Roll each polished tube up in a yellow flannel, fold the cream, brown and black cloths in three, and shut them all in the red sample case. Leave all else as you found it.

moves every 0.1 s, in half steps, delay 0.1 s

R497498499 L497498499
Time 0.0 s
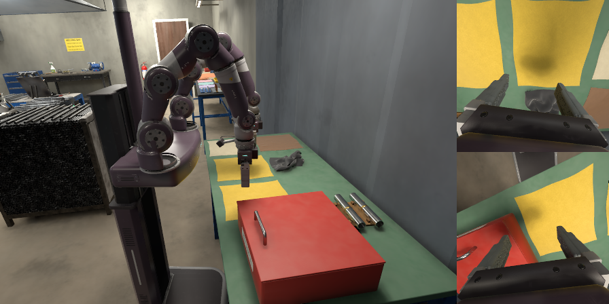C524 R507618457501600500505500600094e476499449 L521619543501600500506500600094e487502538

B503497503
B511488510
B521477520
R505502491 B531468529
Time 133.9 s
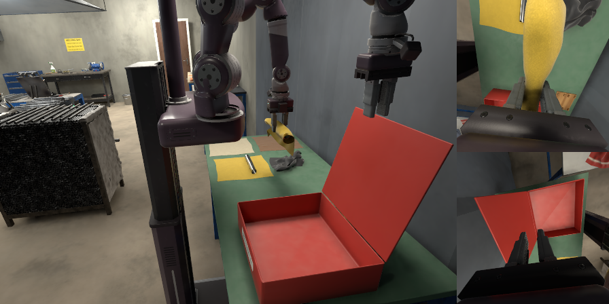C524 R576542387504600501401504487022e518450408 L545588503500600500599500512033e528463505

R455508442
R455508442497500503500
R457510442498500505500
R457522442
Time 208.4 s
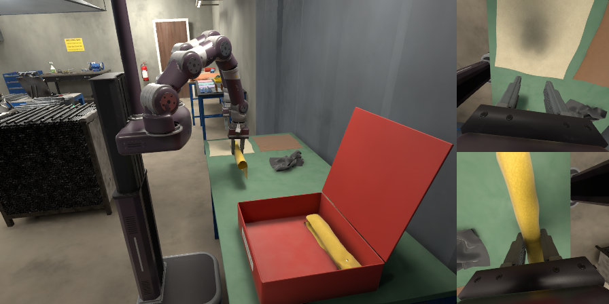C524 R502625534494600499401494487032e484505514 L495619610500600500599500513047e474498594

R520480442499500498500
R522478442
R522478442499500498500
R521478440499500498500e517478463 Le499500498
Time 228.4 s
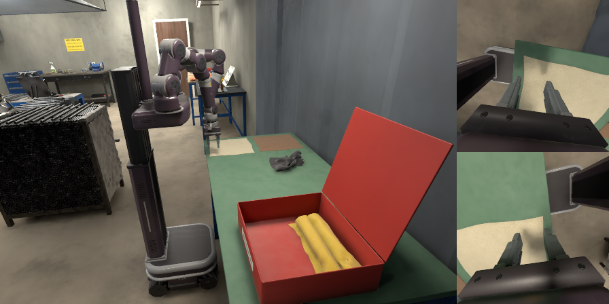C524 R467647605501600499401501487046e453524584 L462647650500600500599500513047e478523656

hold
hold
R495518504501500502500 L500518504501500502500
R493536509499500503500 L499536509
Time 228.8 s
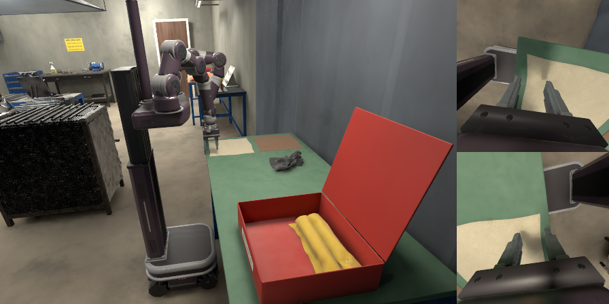C524 R466649606501600500401501487046e453526585 L460649649501600500599499513047e479525656

R494534507499500503500 L499532507501500502500
R497520503 L499518503
R497514497 L497510499500500500500
R497510497 L496510495
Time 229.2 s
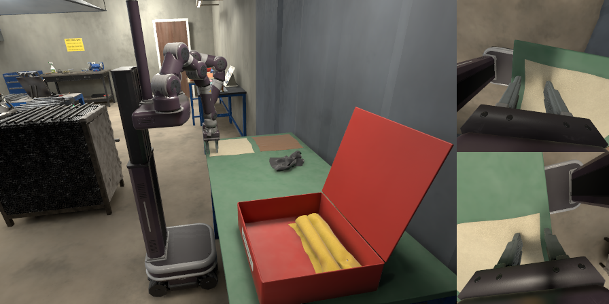C524 R465655608499600499401499487046e453533588 L461655651499600500599501513047e479531657

R497506497
hold
L500502500
hold
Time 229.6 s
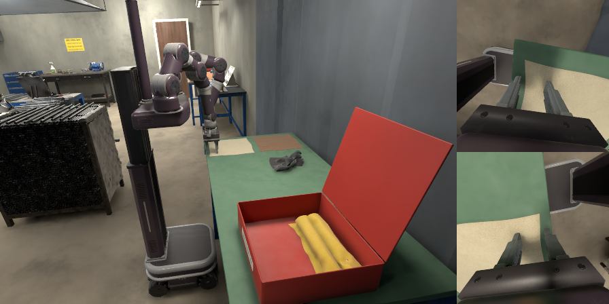C524 R465656608500600500401500487046e453533588 L460656651500600500599500513047e479533657

R497506497499500503497 L500502500500500500497
hold
R497506497499500503497 L499502498501500502497
hold
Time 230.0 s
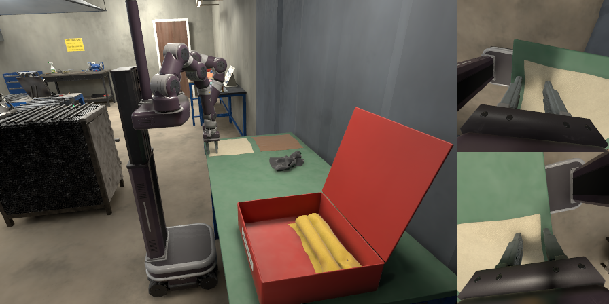C524 R465656608500600500401500487043e453533588 L460656651500600500599500513044e479533658

R496506495501500502497 L497502499499500503497
hold
R496506495499500503497 L497502499498500501497
hold
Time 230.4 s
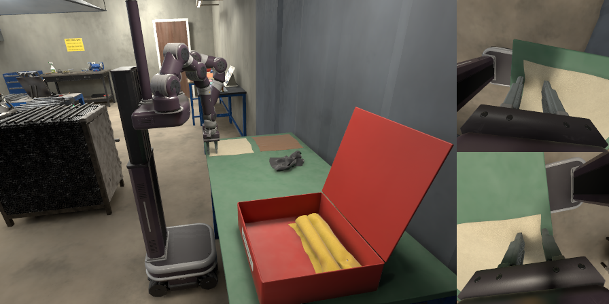C524 R466656608501600501401501487038e453533588 L461656651500600500599500513039e479532657

R496506495499500503497 L497502497501500502497
L497502497501500502500
R496506495499500503497 L497502497501500502497
hold
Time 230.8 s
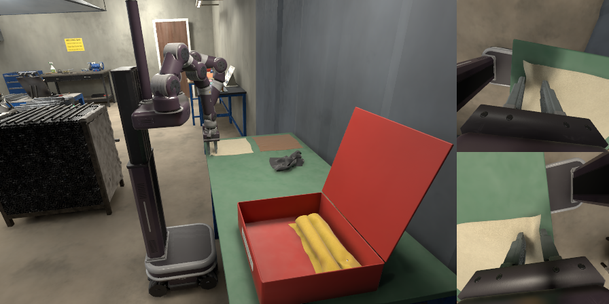C524 R466656608500600500401500487032e453533588 L461656651500600500599500513033e479532657

R494506496499500503497 L497502499498500501497
hold
R496506495499500503497 L497502499500500500497
R496506495 L497502499501500502500
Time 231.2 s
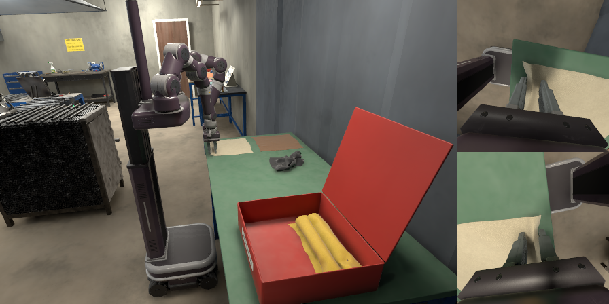C524 R466656608500600500401500487027e453533588 L461656651500600500599500513027e479532658

R496506495499500503497 L497500497501500502497
hold
R496506495501500502497 L497502499498500501497
hold
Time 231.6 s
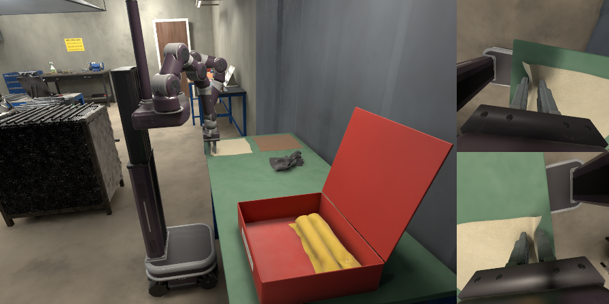C524 R466656608500600500401500487021e453533588 L460656651500600501599500513022e479532657

L497502499500500500497
hold
hold
hold
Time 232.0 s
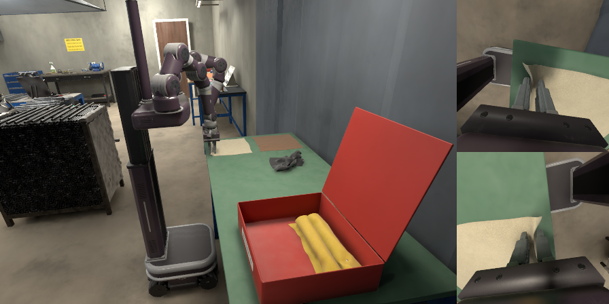C524 R466656608500600501401500487018e453533588 L460656651500600500599500513016e479533658

R496506495498500501492 L497500499501500502493
hold
R493506494499500503495 L499502498500500500497
hold
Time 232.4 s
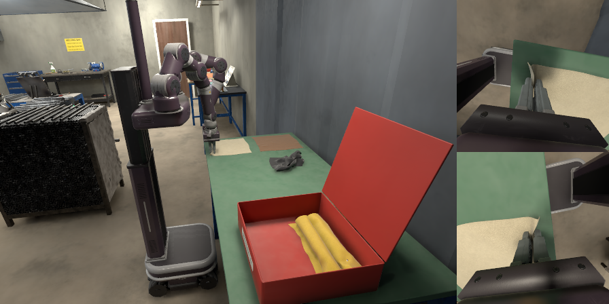C524 R466656608500600500401500487005e453533588 L460656651499600500599501513003e479532657

R496506495501500502497 L499500498500500500497
hold
hold
hold
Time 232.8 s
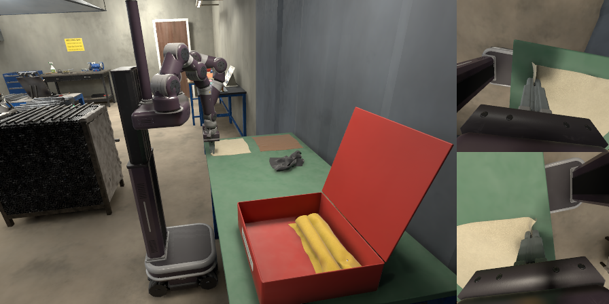C524 R465656608500600501401500487003e453533588 L460656651500600500599500513002e479533657

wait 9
R500494496 L501492497
R503484497 L504480499
R506476498499500498500 L504474499
R506472498 L504474499
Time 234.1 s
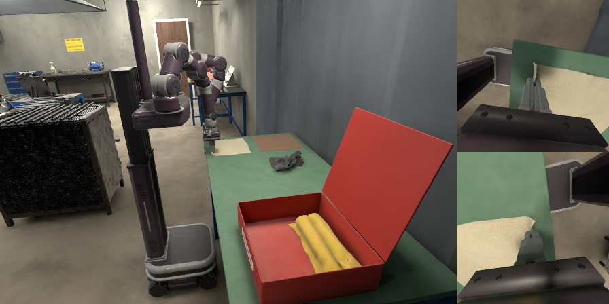C524 R466654608499600501401499487003e454532587 L461654651500600500599500513002e479531657

R510474498 L511476500
R515476500 L515476500
R520478501 L520478501
R520478501 L520478503
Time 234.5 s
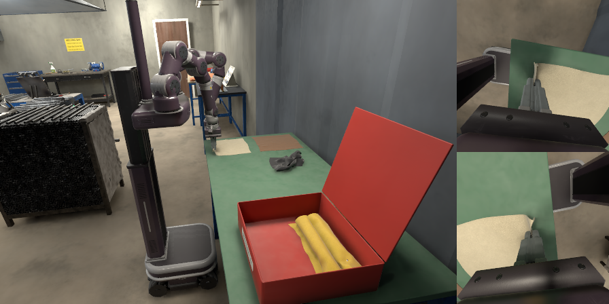C524 R469649609500600500401500487003e454528586 L464649651500600500599500513002e479525656

R524482501 L524482501
R529486502 L529486502
R531490503 L531488503
R531490503500500500500 L531490503
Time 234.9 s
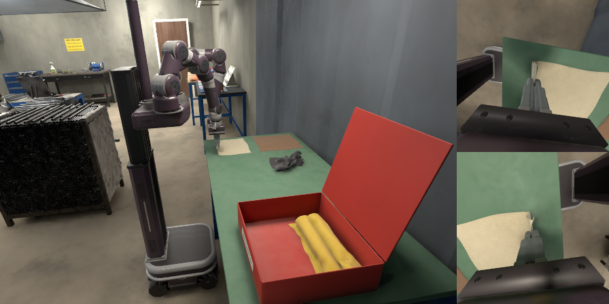C524 R475646609500600500401500487003e457525585 L469645652499600500599501513002e479520654

R529498503500500504500 L531498503500500504500
R527506504498500512500 L529506502497500510500
R527510504499500513500 L529508503499500513500
R527510504499500513500 L527510504499500513500
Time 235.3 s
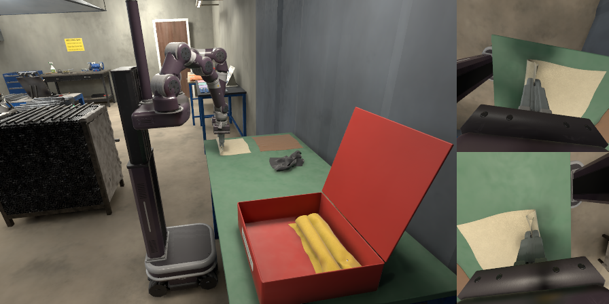C524 R481646610495600499401494487003e461527585 L476646653495600499599505513002e480519653

R524512501500500515500 L522512502500500515500
R520514501500500515500e529536497 L518514501499500518500e417540464
R518514501500500515500 L520516503501500519500
R515516500498500516500 L513512506502502527500
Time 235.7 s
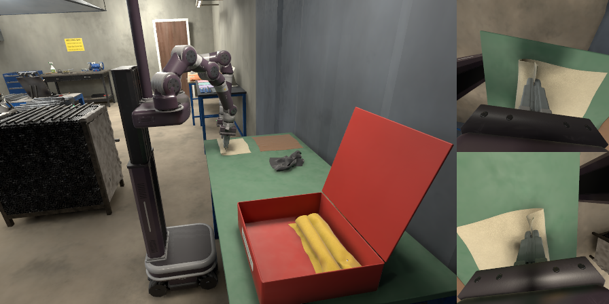C524 R486649611484599498402483487003e468533584 L482650653488599495598512513002e485522654

R518514501498500522500 L514508514506502532500
R516524502496500527500 L518520508501500530500
R513518501497500520500 L515516500499500520500
hold
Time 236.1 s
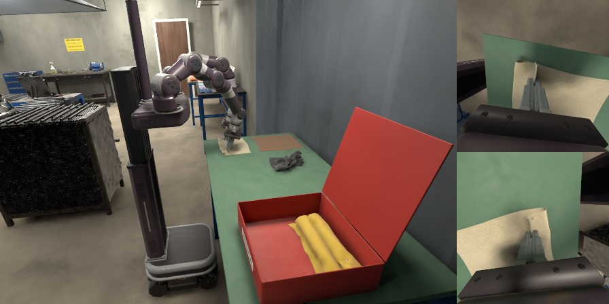C524 R490653611467594495406467488003e475544584 L485653654467594496594533512002e483532650

hold
L495496498
hold
hold
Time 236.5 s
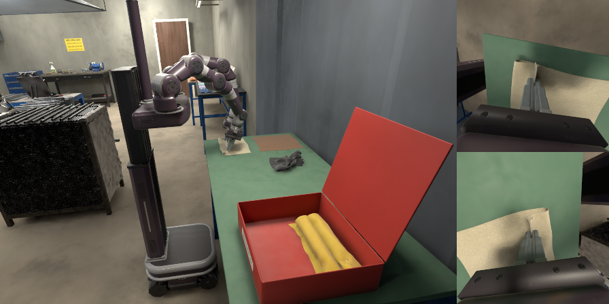C524 R490653611466594495407466488003e476547584 L485653654466594496593534512002e484533650

hold
R501500497 L500500500
L500498500
hold
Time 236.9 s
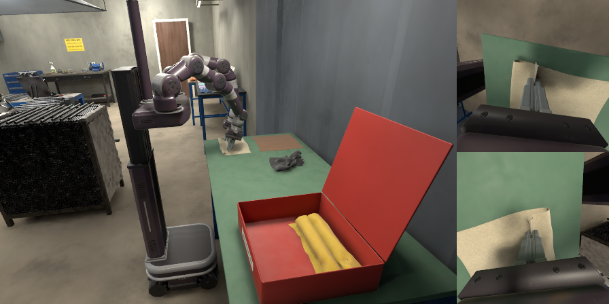C524 R491654611466594495407466488003e476547584 L485654654466594496593534512002e484534650

hold
hold
R499498498500500500517 L497498499500500500517
hold
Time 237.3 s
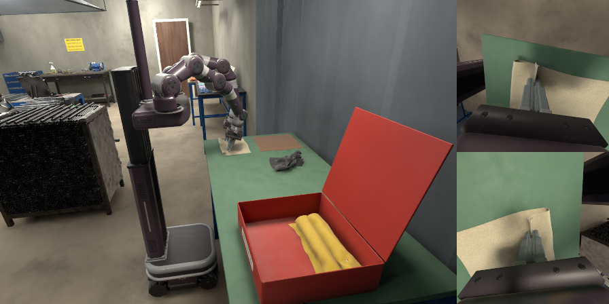C524 R491654611466594495407466488003e476547584 L485653654466594496593534512005e484534650

hold
hold
hold
hold
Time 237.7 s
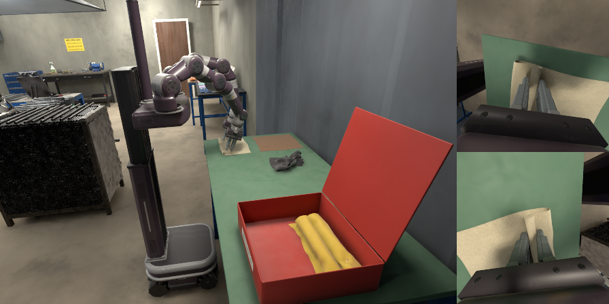C524 R491654611466594495407466488020e476547584 L485653655466594496593534512019e484534650

hold
hold
R497498497
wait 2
R497498499
L499498496
R499496498 L499496496
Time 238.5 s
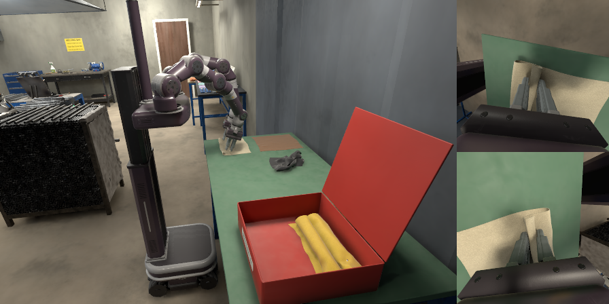C524 R490654611466594495407466488020e476547584 L485653654466594496593534512019e484534650

R506492498 L504490499
R511486500 L509486501
R515484500e513492499 L513484499
R515482500e513488501 L513484499
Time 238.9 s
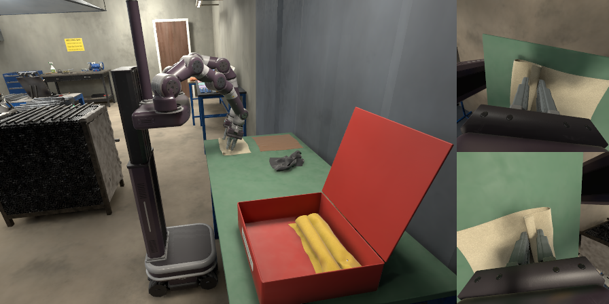C524 R492652611466594495407466488020e476546584 L487652655466594496593534512019e484533650

R520484501501500497500e512484504 L518484501500500496500e500496500
R522484502501500493500e510494503 L522484502501500493500e497488499
R524484501503500490500 L524484501501500491500
R524484501503500490500 L524484501501500491500
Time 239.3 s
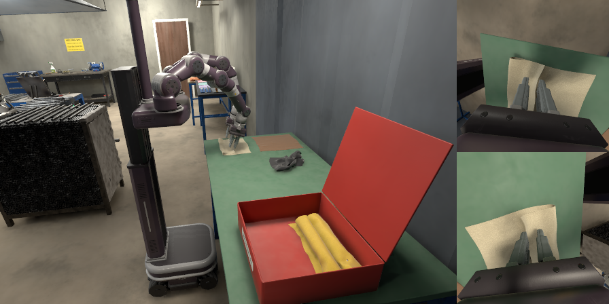C524 R497649612469595496406469487020e479543584 L491649655469595496594531513019e484530650

R515490500501500493500 L514490499
L504494499501500497500
hold
hold
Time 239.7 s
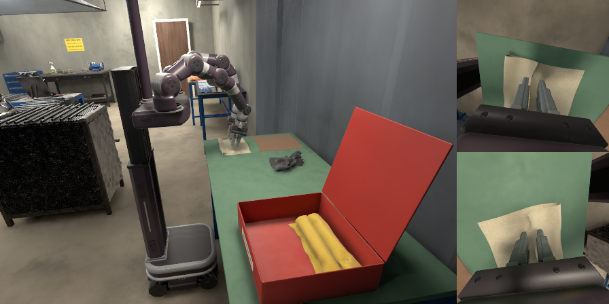C524 R500647612473596497405473487020e479541584 L494647655473596497595528513019e483528650

R517496500501500491526e509490505 L520496501501500491526e498502501
R538494502501500482500 L540494503501500482500
R547494505503500480500 L549494504502500478500
R550496506504500479500 L546496503504500479500
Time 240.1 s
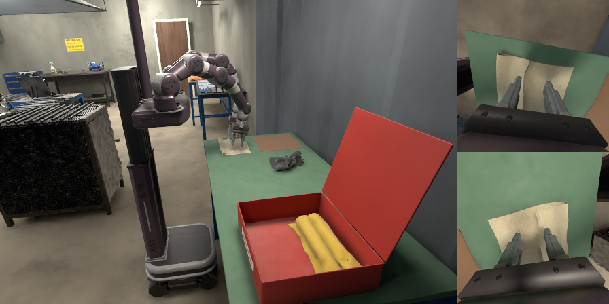C524 R505647613480598497403480487046e480540584 L499646656480598497597520513045e483527650

R547502505503500480500 L545500504504500479500
R543506504503500480500 L543506504503500480500
R540510503503500480500 L543510504501500482500
R538510502501500482500 L540510503501500482500
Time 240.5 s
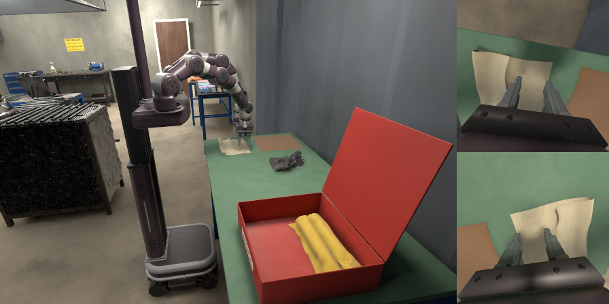C524 R515648614494600499401494487046e480540584 L509647658494600499599506513045e483527649

R524506501502500488500 L524506501502500488500
hold
R499498498
hold
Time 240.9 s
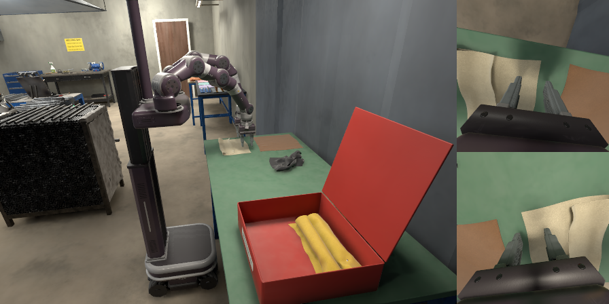C524 R519649615501600500401501487046e480542584 L514649658501600500599499513045e483529649

R497502499 L497500497
R499518498 L497518497
R501534497 L497534497
R501534497 L497532497
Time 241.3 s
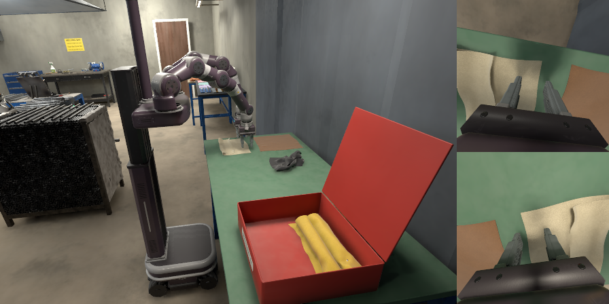C524 R519652615501600500401501487046e480544584 L513651658501600500599499513045e483530649

R499520496 L497518499
R497512499 L497510499
R497510497 L497508497
R497508497 L499504498
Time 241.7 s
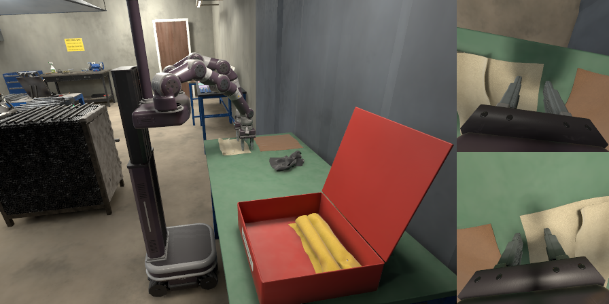C524 R520656615501600500401501487046e481549584 L513656658501600500599499513046e484535650

L499504498
hold
hold
R497508497500500500497 L497504499499500498497
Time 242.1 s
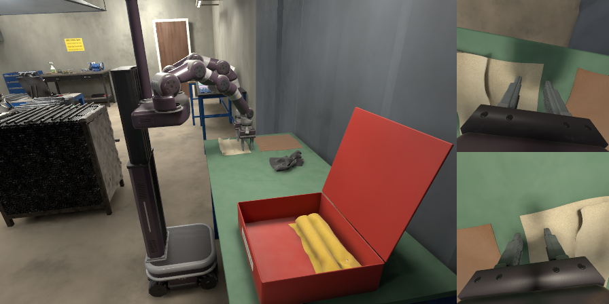C524 R520656615501600500401501487046e481549584 L513656658500600500599499513046e484536650

hold
R499508496499500498497 L499504498499500498497
hold
R499508498501500497497 L499504498500500500497
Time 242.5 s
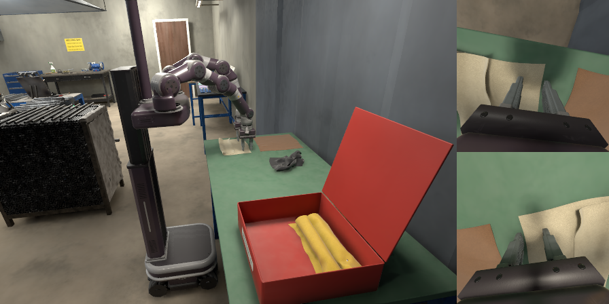C524 R519656615500600500401500487040e481550584 L513656658501600500599499513040e484536650

hold
R499508498499500498497 L499504498499500498497
hold
R499508498502500499497 L499504498499500498497
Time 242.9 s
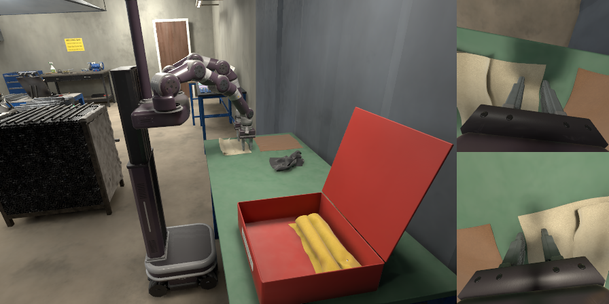C524 R519656615500600500401500487035e481550584 L513656658501600500599499513035e484536650

hold
R501508497499500498497 L499504498502500499497
R499508498499500498500
R499508496501500497497 L500504500499500498497
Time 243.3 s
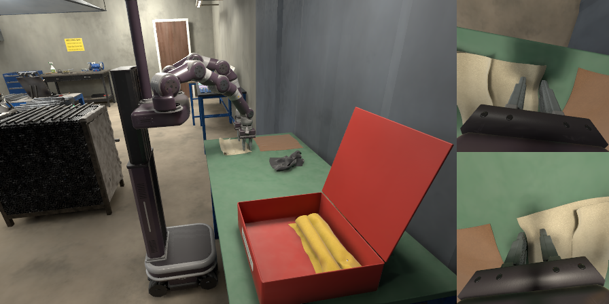C524 R519656615500600500401500486030e481550584 L513656658500600501599499513029e484536650

hold
R499508496499500498497 L499504498500500500497
hold
R499508498500500500497 L499504498500500500497
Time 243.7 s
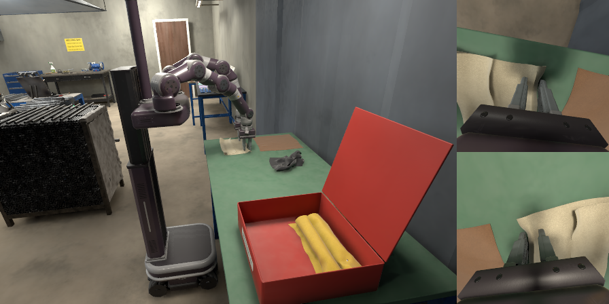C524 R519656615501600500401501487025e481549584 L513656658500600500599500513024e484536650

hold
R499508498501500497497 L499504498499500498497
hold
R499508496500500500497 L497504499499500498497
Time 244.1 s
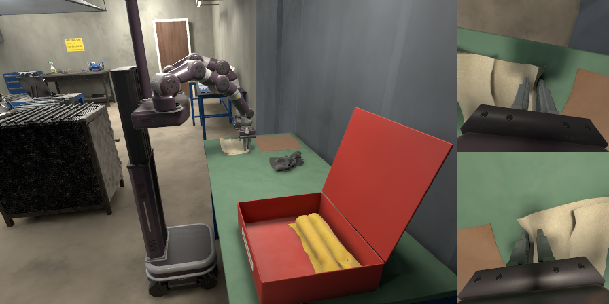C524 R519656615501600500401501487020e481550584 L513656658501600500599499513018e484536650

hold
hold
hold
R499508496499500498492 L499504498500500500493
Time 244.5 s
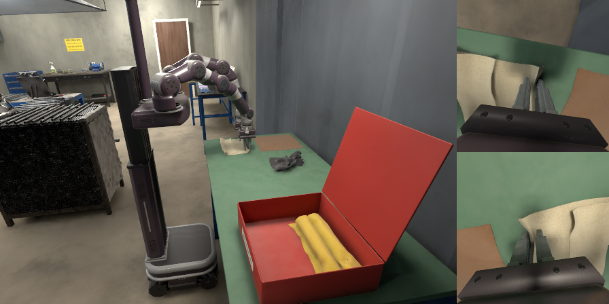C524 R519656615500600500401500487017e481550584 L513656658501600500599499513016e484536650

hold
R499508498500500500497 L499504498500500500497
hold
R499508496501500497497 L497504499500500500497
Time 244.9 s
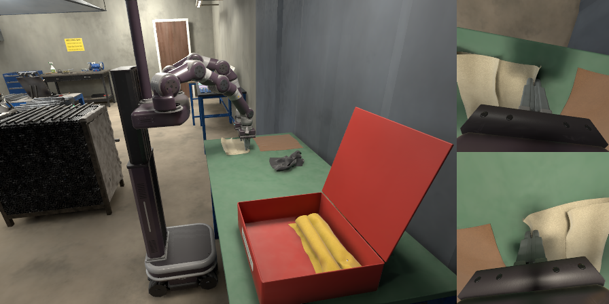C524 R519656615500600500401500487003e481550584 L513656658501600500599499513003e484536650

hold
R499508496500500500500
hold
hold
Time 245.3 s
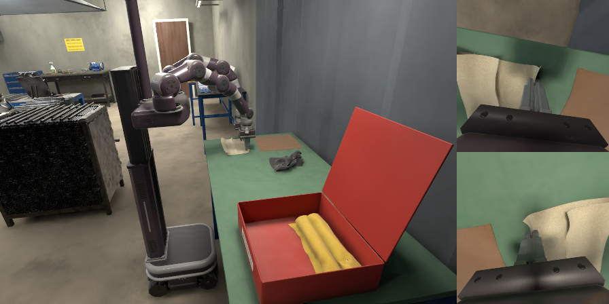C524 R519656615501600500401501487003e481549584 L513656658501600500599499513002e484536650

R494496496 L495494498
R492486497 L493484499
R490476497 L493476499
R488470496 L488472496
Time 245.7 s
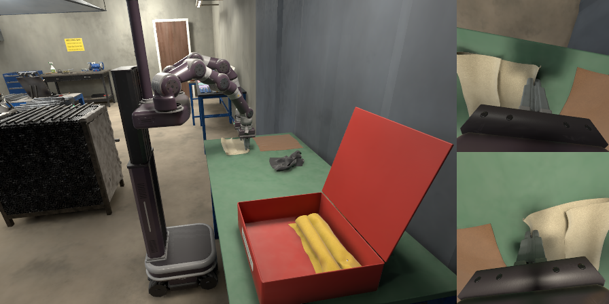C524 R519655615501600500401501487003e481548584 L513654658501600500599499513002e484534650

R483470494 L483472496
R481472495499500498500 L481472495501500497500
R479476496500500496500 L479474496
R479476496500500496500 L479476496502498495500
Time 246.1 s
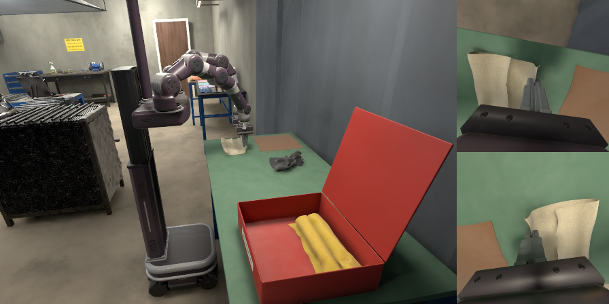C524 R516649614502600500401502487003e479540584 L509648657502600501599498513002e482528650

R474478493501500493500 L473480496503498490500
R465482493502500488500 L465482494504500488500
R460484492501500487500 L461484494504500488500
R462486491501500487500 L461486494504500488500
